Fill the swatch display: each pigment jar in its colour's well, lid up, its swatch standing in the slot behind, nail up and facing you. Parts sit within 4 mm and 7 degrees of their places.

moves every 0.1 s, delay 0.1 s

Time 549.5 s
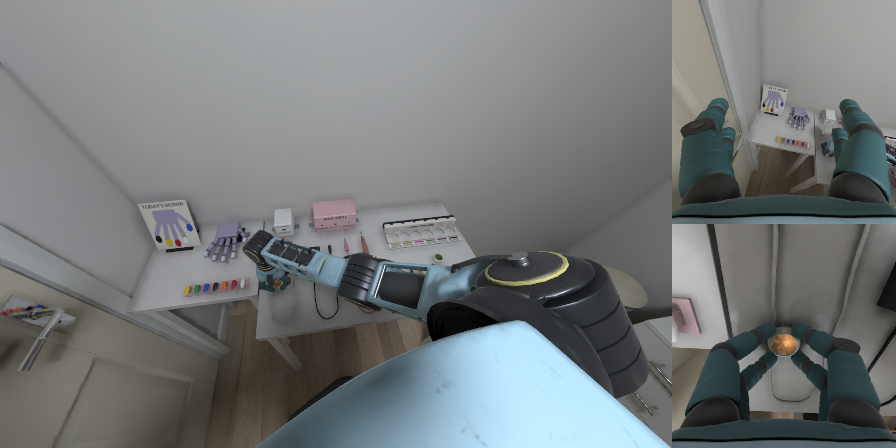C550 R448679333500600500598500521015t519484631i519515631m481516632r481484631e513603297 L379552268479537591595486527112t519566631i519434631m481434631r481566631e399600186 E467550

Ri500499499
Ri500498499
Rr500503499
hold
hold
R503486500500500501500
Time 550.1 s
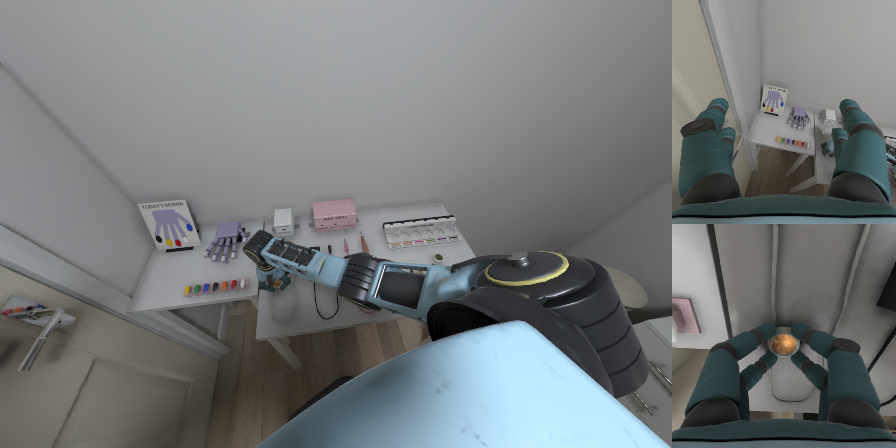C550 R448679333500600500598500521015t519485631i519515631m481516631r481485631e513603297 L379552268479537591595486527112t519566631i519434631m481434631r481566631e399600186 E467550

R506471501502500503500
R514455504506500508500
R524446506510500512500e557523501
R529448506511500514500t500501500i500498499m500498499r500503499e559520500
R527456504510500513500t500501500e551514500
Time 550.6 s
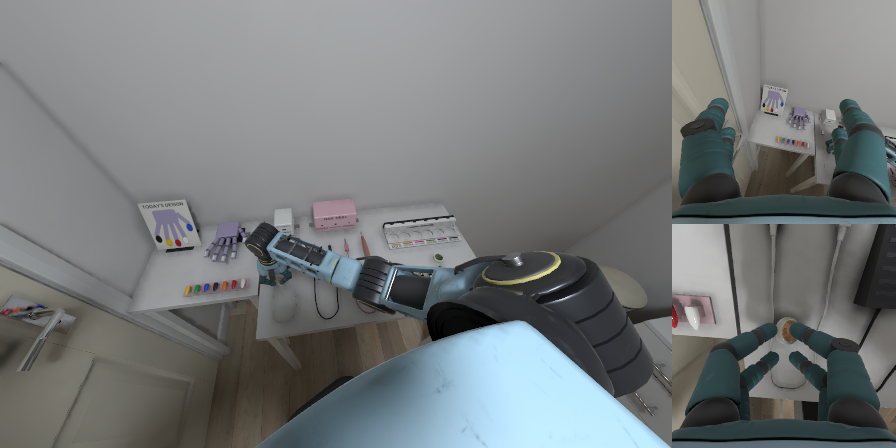C550 R451668335493600506598505521012t519486630i519513630m481513631r481487631e524609297 L380552268479537591595485527112t519566631i519434631m481434631r481566631e399600186 E467550

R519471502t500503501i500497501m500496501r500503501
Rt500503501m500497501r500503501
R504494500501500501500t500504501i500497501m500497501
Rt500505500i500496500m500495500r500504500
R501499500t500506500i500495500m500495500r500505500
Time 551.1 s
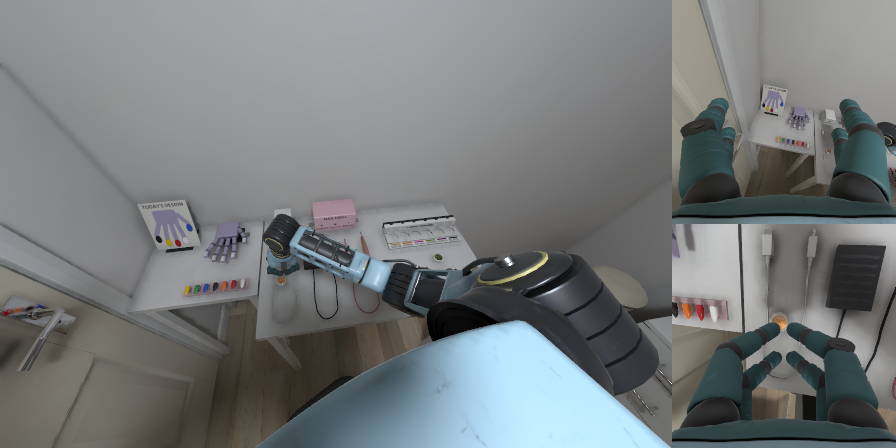C550 R457657336482597515596515522005t519489631i519510631m481510631r481490631e536612297 L379552268479537591595486527112t519566631i519434631m481434631r481566631e398600186 E467550

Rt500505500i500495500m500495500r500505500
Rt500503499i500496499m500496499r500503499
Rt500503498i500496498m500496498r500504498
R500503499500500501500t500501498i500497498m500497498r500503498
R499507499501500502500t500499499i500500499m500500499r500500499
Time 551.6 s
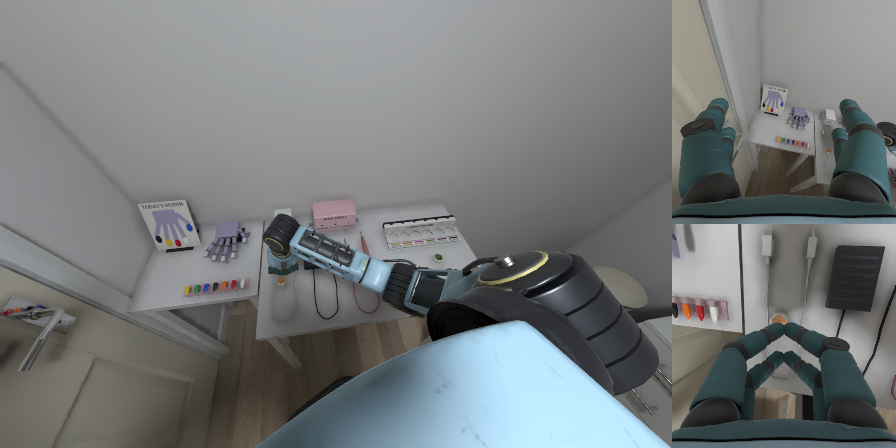C550 R457657336482597515597514522000t519494631i519507631m481506631r481493631e537612297 L379552268479537591595486527112t519566631i519434631m481434631r481566631e399600186 E467550

R499510498502500502500t500493500i500506500m500506500r500494500
R498512498502500503500t500496500i500504500m500504500r500496500
R498512498502500503500t500492500i500508500m500509500r500492500
R498512498502500503500t500497500i500504500m500505500r500496500
R498512498502500503500t500493500i500507500m500508500r500493500
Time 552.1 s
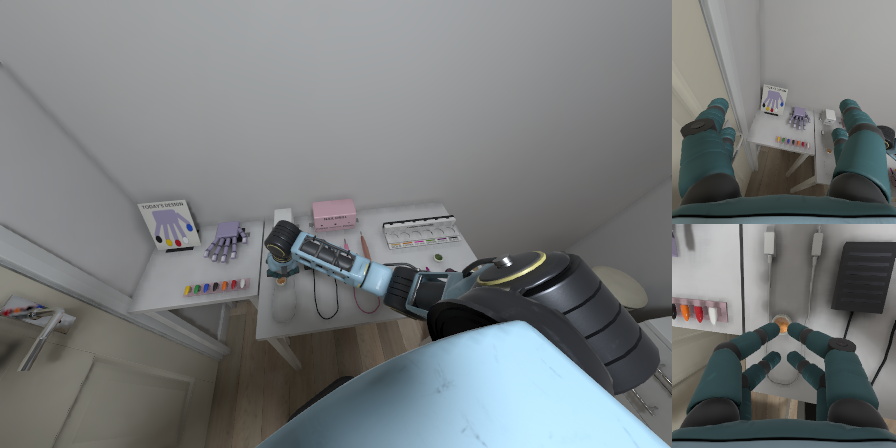C550 R456661336479596517596517522010t519487631i519512631m481512631r481487631e537613296 L379552268479537591595486527112t519566631i519434631m481434631r481566631e399600186 E467550

R498512498502500503500t500496500i500504500m500504500r500496500
R497512498502500503500t500493500i500507500m500507500r500493500
R498512498502500503500t500497500i500504500m500504500r500496500
R498512498502500503500t500494500i500507500m500506500r500494500
R498512498
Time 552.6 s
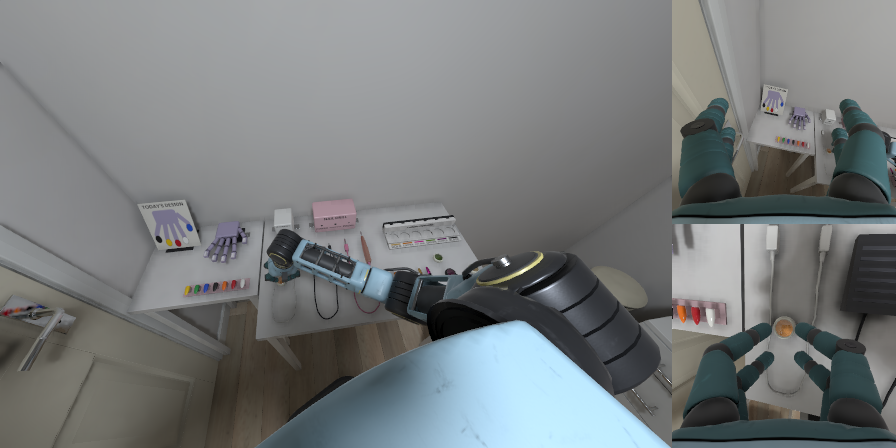C550 R454666335476595519595520523024t519480631i519520631m481520631r481480631e538614294 L379552268479537591595486527112t519566631i519434631m481434631r481566631e399600186 E467550

R498509499501499502500
Rr500498500
hold
R501500499
hold
hold
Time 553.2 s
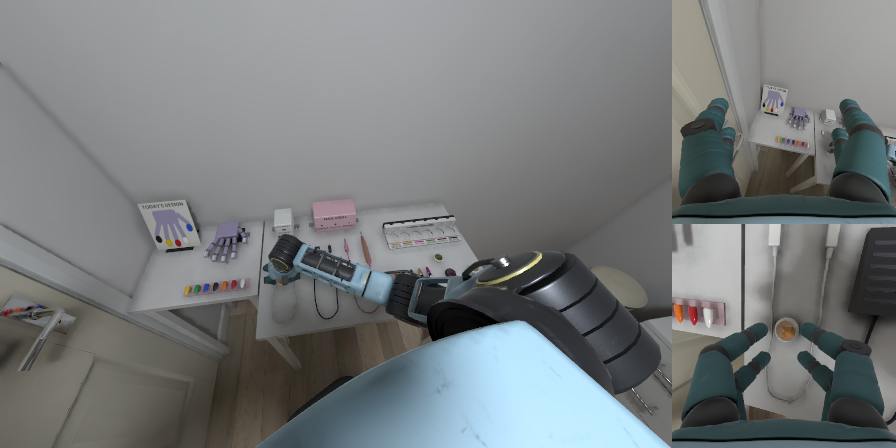C550 R454669335474594520595521524033t519476631i519524631m481524631r481476631e538615292 L379552268479537591595486527112t519566631i519434631m481434631r481566631e399600186 E467550

R500503501497501496500
R498507503494501491500
R495510504490501487500
R494512505488500485500
R494514505488500484500
R495515504488500485500
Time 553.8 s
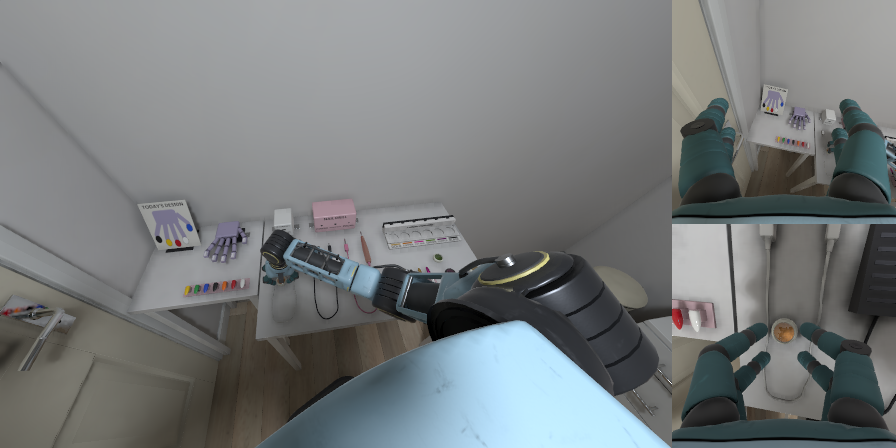C550 R452672336487599510597511521033t519476631i519524631m481524631r481476631e526610296 L379552268479537591595486528112t519566631i519434631m481434631r481566631e399600186 E467550

R497517502491500489500
R499517500495500493500
R501513500
hold
hold
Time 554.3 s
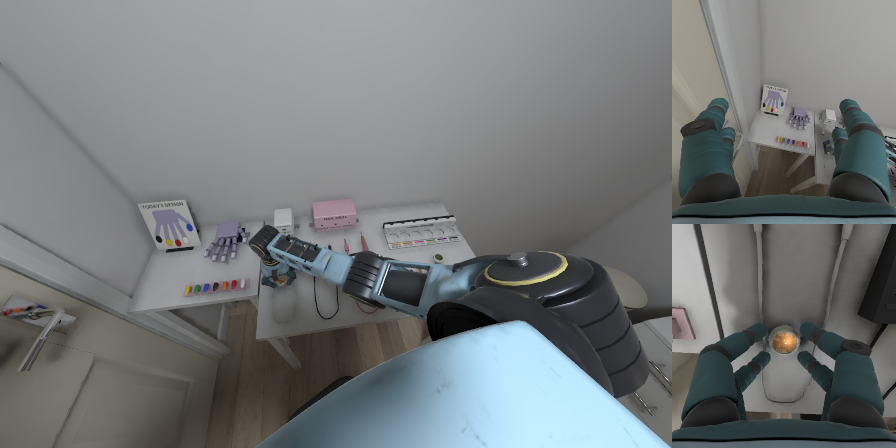C550 R451679337500600500598500521033t519476631i519524631m481524631r481476631e515604299 L380552268479537591595486528112t519566631i519434631m481434631r481566631e399600186 E467550

Rt500504500i500495500m500495500r500505500
hold
Rt500504500m500495500r500505500
Rt500504500i500495500m500494500r500505500
Rt500504500i500495500m500495500r500505500
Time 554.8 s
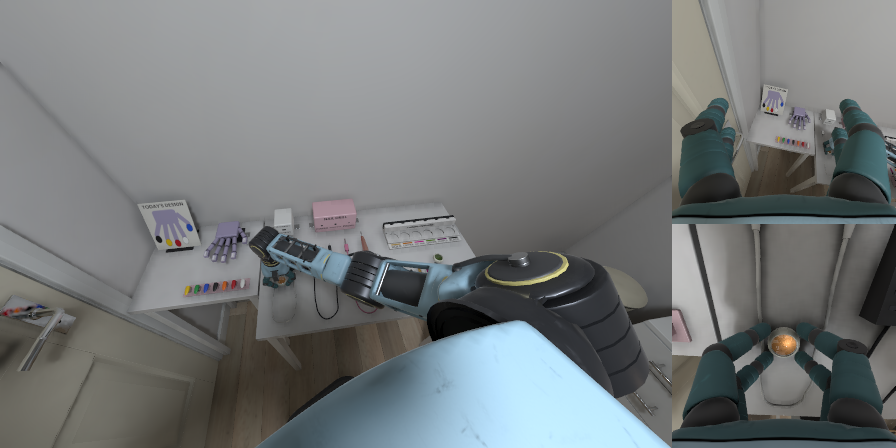C550 R451679337500600500598500521024t519480631i519520631m481519631r481481631e515604299 L379552268479537591595486527112t519566631i519434631m481434631r481566631e399600186 E467550

Rt500504500i500495500m500495500r500505500
Rt500504500i500495500m500494500r500505500
Rt500502500i500495500m500499500r500503500
Ri500497499m500496499r500503499
Rm500496498r500504498
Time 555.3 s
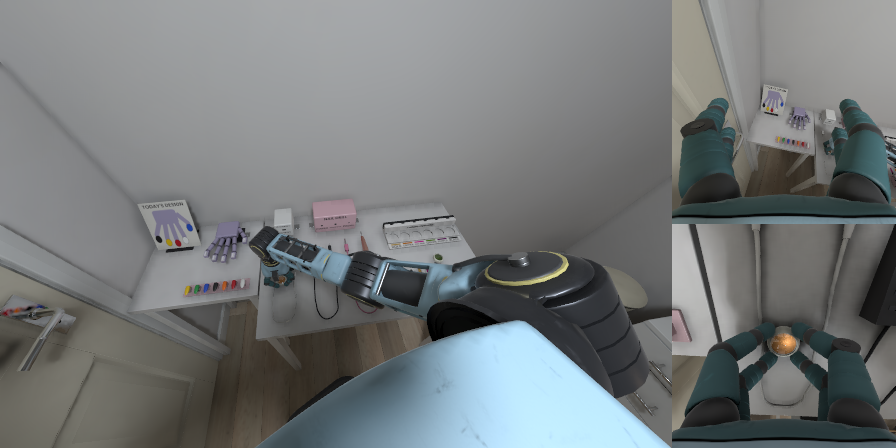C550 R451679337500600500598500521016t519484631i519515631m481515632r481485632e515604299 L379552268479537591595486527112t519566631i519434631m481434631r481566631e399600186 E467550

hold
hold
R503485499500500501500r500503499
R505471500502500503500
R514455503506500507500e541518503
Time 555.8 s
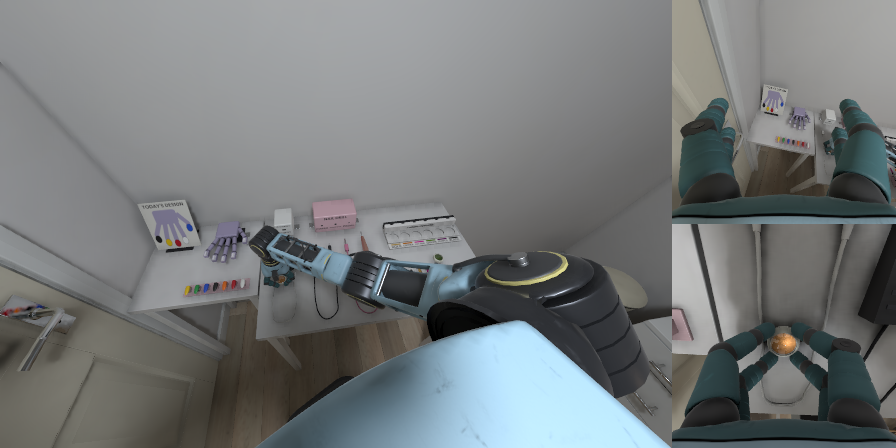C550 R452676337499600501598501521016t519483631i519515631m481514631r481485631e517605298 L379552268479537591595485527112t519566631i519434631m481434631r481566631e399600186 E467550

R523447505510500512500e556521501
R528448504511500513500e559519500
R526455503511500512500
R518471501507500508500
hold
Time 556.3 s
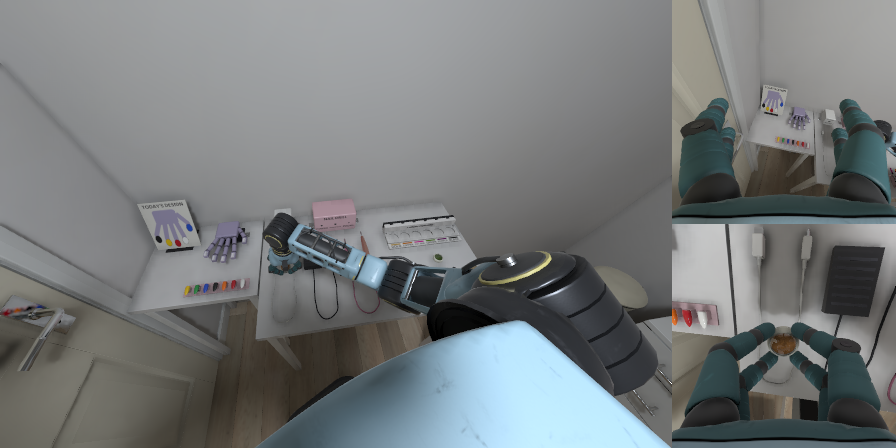C550 R458659339485598514597512521016t519483631i519515631m481514631r481485631e534611298 L379552268479537591595486527112t519566631i519434631m481434631r481566631e398600186 E467550

R504494500
hold
hold
hold
R502499500
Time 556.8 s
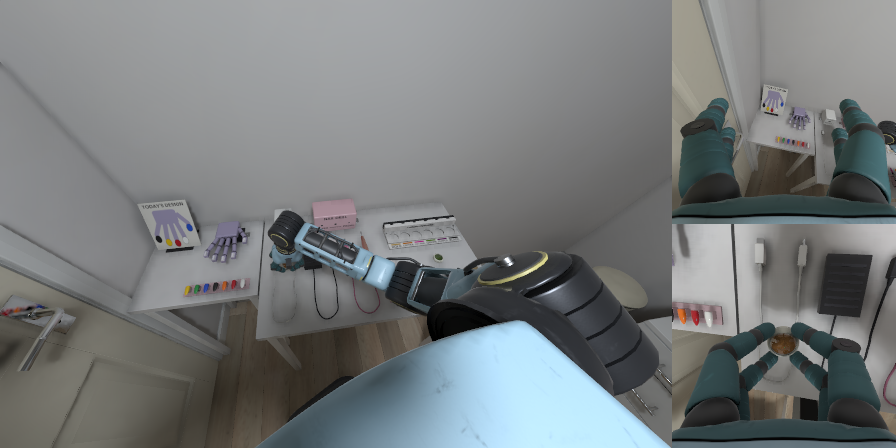C550 R460656339483597515597514522016t519483631i519515631m481514631r481485631e539612298 L379552268479537591595486527112t519566631i519434631m481434631r481566631e399600186 E467550

R505496503502498500500e498502495
R513491510505495499500e499507486
R528488520508493498500e503512475
R551488530510492497500e511517466
R577493537512494497500e520518457
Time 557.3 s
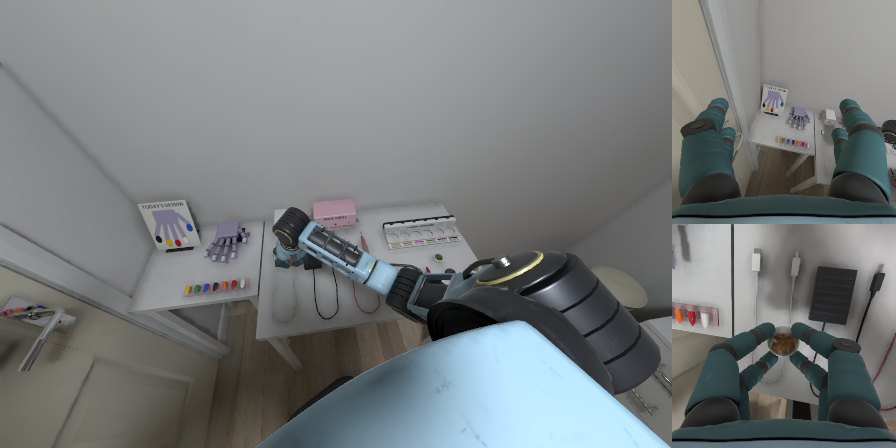C550 R467653344482596520595511529016t519483631i519515631m481514631r481485631e540615292 L379552268479537591595485527112t519566631i519434631m481434631r481566631e399600186 E467550

R601499537512496497500e528518449
R616503533512499496500e532514445
R620505523511500496500e531510445
R611504514510501496500e526505451
R592503506508502496500e520502460
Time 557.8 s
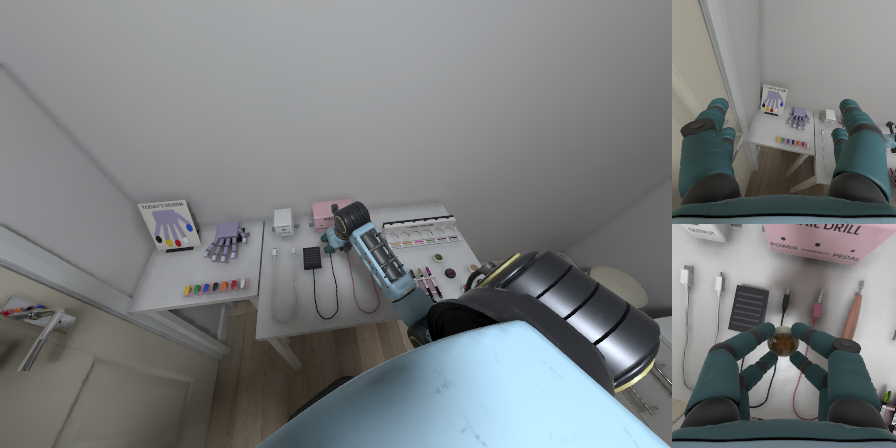C550 R503653356484593532594505533016t519483631i519515631m481514631r481485631e548620276 L379552268479537591595486527112t519566631i519434631m481434631r481566631e398600186 E467550

R565501502506502497500e512500472
R538500500e506500484
hold
hold
hold
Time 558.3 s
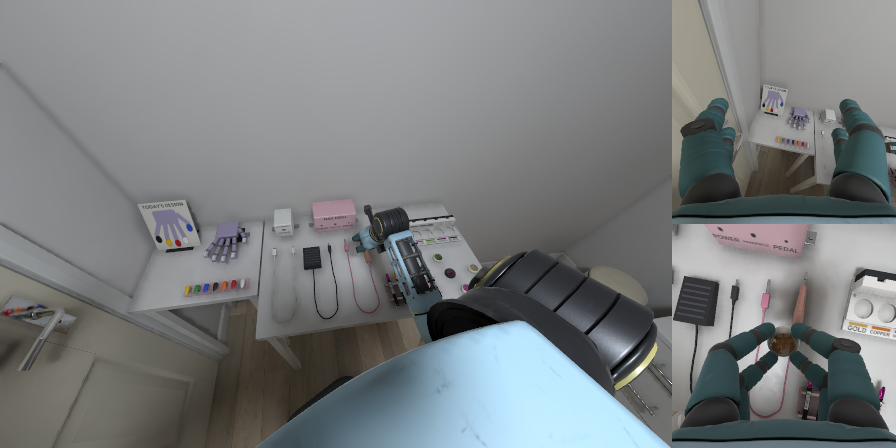C550 R524654357486591538595501532016t519483631i519515631m481514631r481485631e554621265 L379552268479537591595486527112t519566631i519434631m481434631r481566631e398600186 E467550

Rt500502499m500498499r500502499
hold
hold
hold
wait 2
B501497497
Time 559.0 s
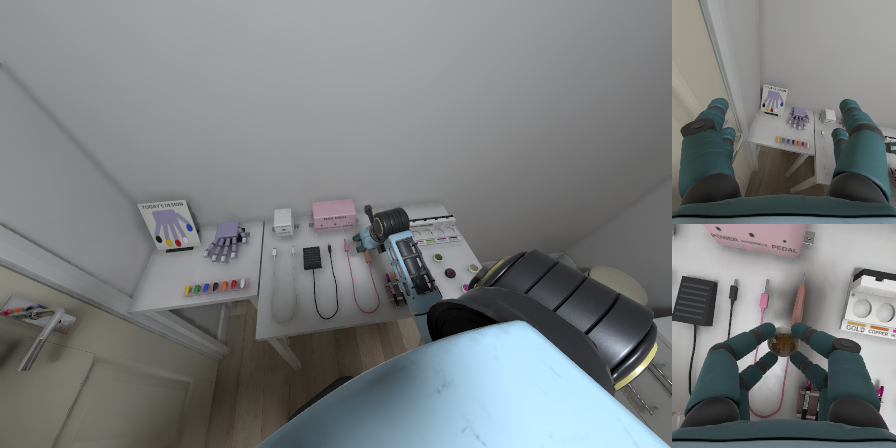C550 R524654357487591538595500532016t519484631i519515631m481515631r481485631e554621264 L379552268479537591595486527112t519566631i519434631m481434631r481566631e398600186 E467550

B504487487
R501500500 B509472472
B514458458
B516451451
R504503504 B515451451
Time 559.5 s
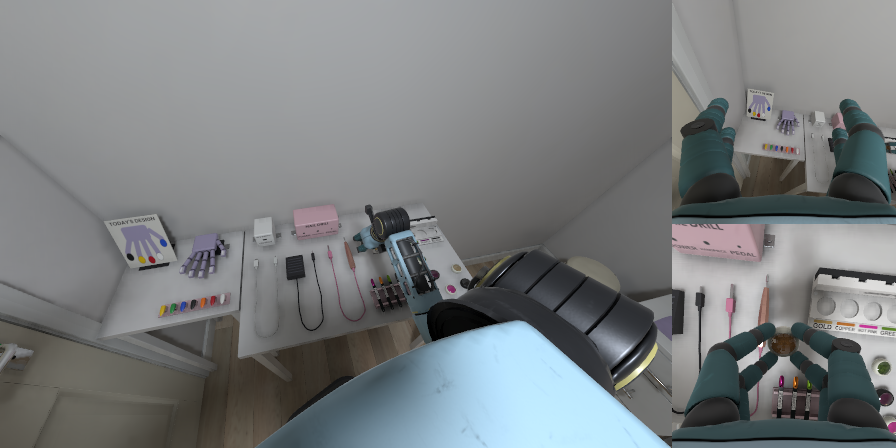C550 R525654357487591539595500532016t519484631i519515631m481515631r481485631e555621265 L380552269479537591595486527112t519566631i519434631m481434631r481566631e399600187 E467550

B513459459
B509473473
hold
hold
hold
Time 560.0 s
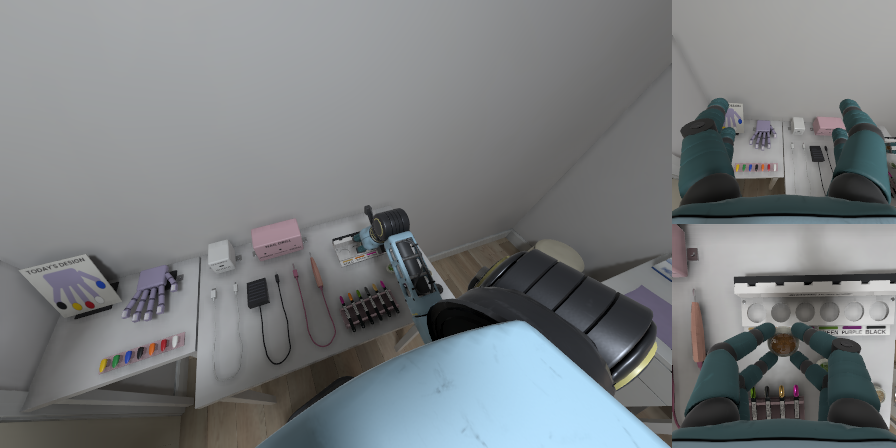C550 R523654355486591538595501532016t519484631i519515631m481515631r481485631e552621262 L379551267479537591595486528112t519566631i519434631m481434631r481566631e397601184 E467550

hold
hold
hold
hold
hold
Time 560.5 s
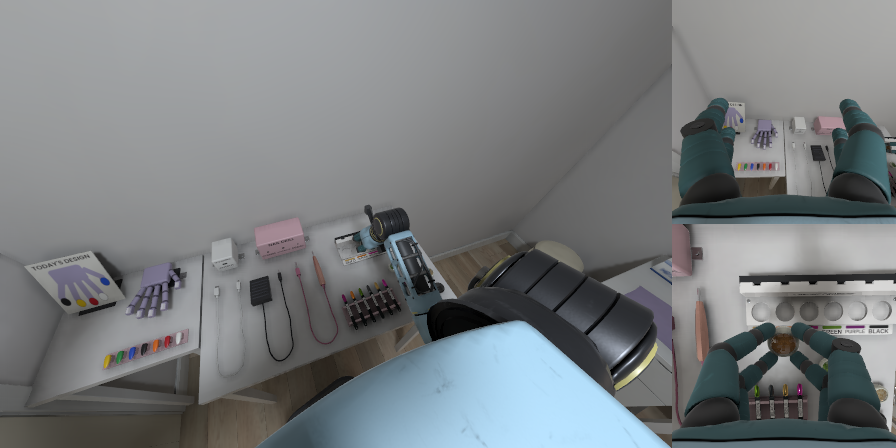C550 R524654356487591538595500532016t519484631i519515631m481515631r481485631e553621264 L379552268479537591595486527112t519566631i519434631m481434631r481566631e398600186 E467550

hold
hold
hold
hold
hold
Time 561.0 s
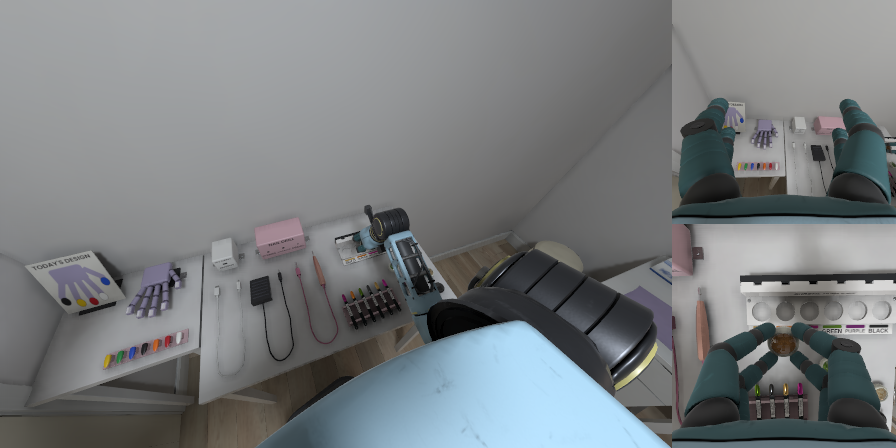C550 R524654357487591539595500532016t519484631i519515631m481515631r481485631e554621264 L379552268479537591595486527112t519566631i519434631m481434631r481566631e398600186 E467550

hold
R498509507496500498500
R496521516492500495500
R493534527484500493500
R492541533477500491500
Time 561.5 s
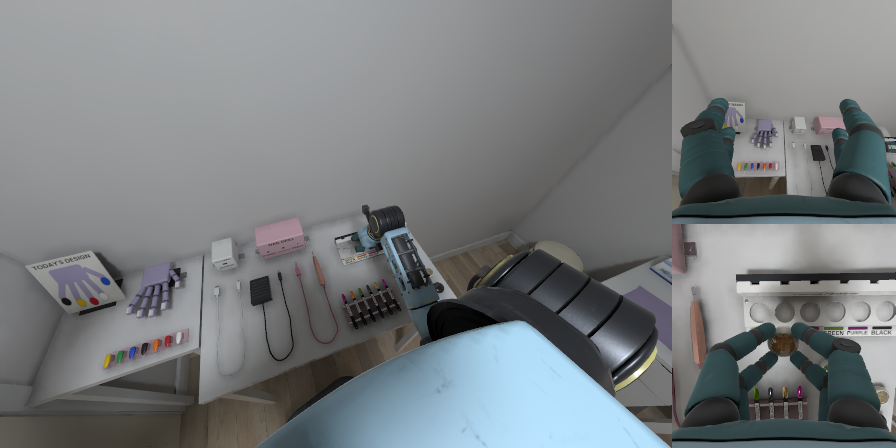C550 R523658360489594534595499532016t519484631i519515631m481515631r481485631e553621268 L379552268479537591595486527112t519566631i519434631m481434631r481566631e398600187 E467550

R492540531474500491500
R494535524476500493500
R497527515482500495500
R499521507488500497500
R501517502
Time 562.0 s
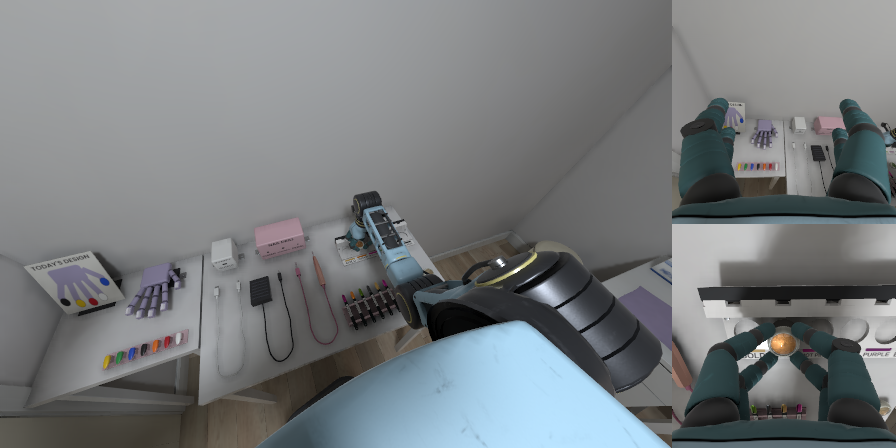C550 R521673369499600503595500532016t519484631i519515631m481515631r481485631e544615292 L379552268479537591595486528112t519566631i519434631m481434631r481566631e399600186 E467550

R501514500
R500510499
hold
hold
hold
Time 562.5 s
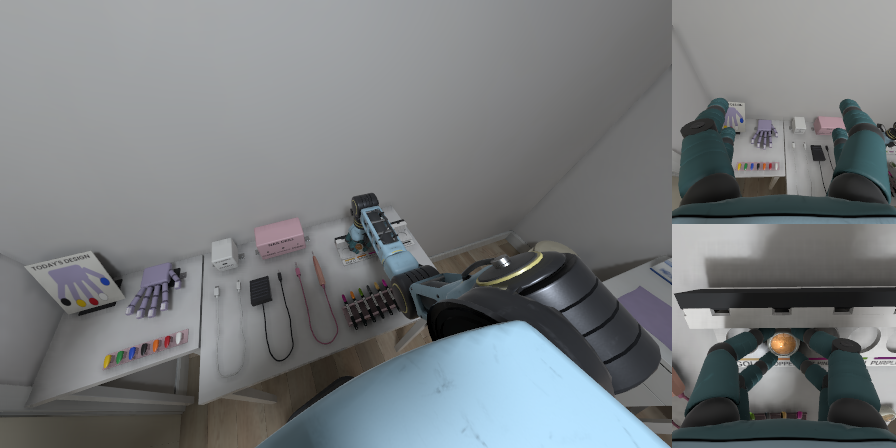C550 R521677369500600500595500532016t519484631i519515631m481515631r481485631e542613296 L379552268479537591595486527112t519566631i519434631m481434631r481566631e398600186 E467550

R500501499
Rt500501500r500502500
R500501498i500499500m500499500r500501500
Rt500499500i500501500m500501500r500499500
Rt500497500i500503500m500503500r500496500
R500501499t500495500i500505500m500505500r500494500
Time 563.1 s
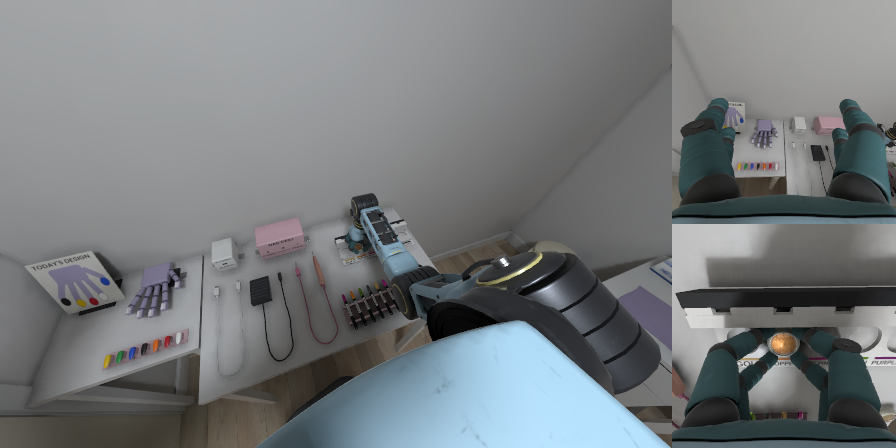C550 R520677369500600500595500532017t519483631i519516631m481515631r481485631e542613296 L379552268479537591595486527112t519566631i519434631m481434631r481566631e398600186 E467550

Rr500495500
Rt500496500i500505500m500504500r500496500
Rt500497500m500504500r500497500
R501499499i500503500
R504488496501500500500t500498500
R508477492504500501500t500498500i500502500m500504500r500498500
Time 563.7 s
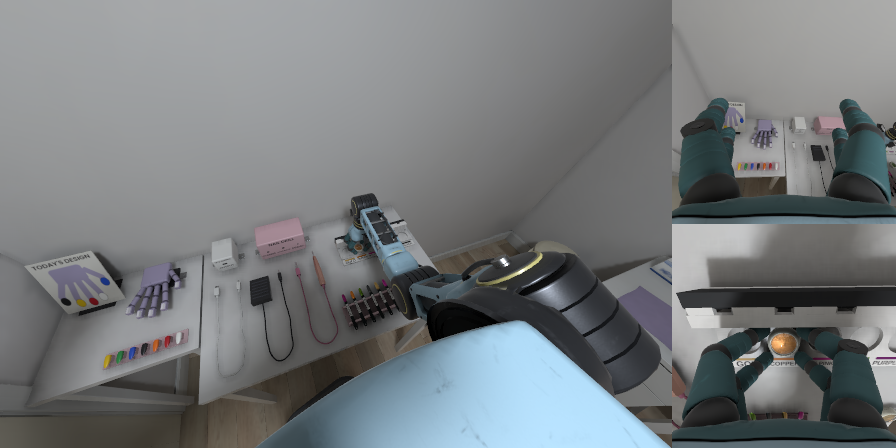C550 R520677369500600500595500532028t519478631i519521631m481521631r481479631e542614296 L379552268479537591595486527112t519566631i519434631m481434631r481566631e398600186 E467550

R521474478511500502500t500500501m500502500
R535479464518500502500
R547485452521500502500
R552489448520499501500e546508414
R550492450515499499500e541499423
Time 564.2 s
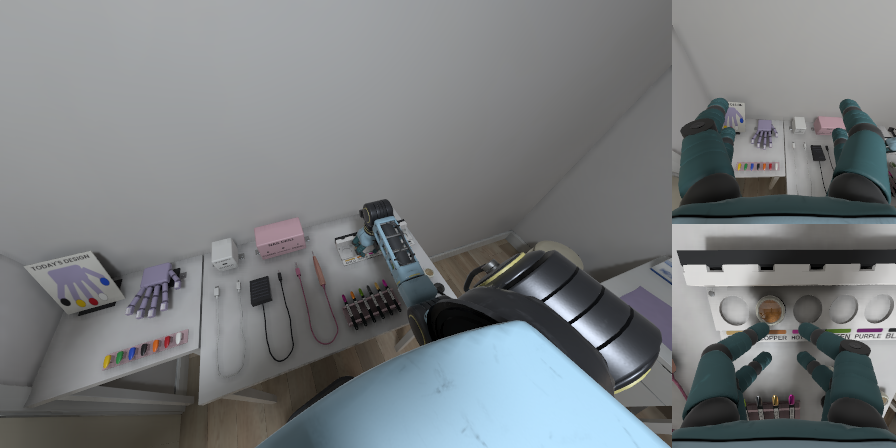C550 R530669358498598518595496532030t519477631i519523631m481523631r481478631e554620271 L379552268479537591595486527112t519566631i519434631m481434631r481566631e398600186 E467550

R547494454510500497500t500499499r500499500e534492436
R541497459505500496500
R539499462501500496500m500501500
R541501460499500495500
R545502456498501495500i500501500
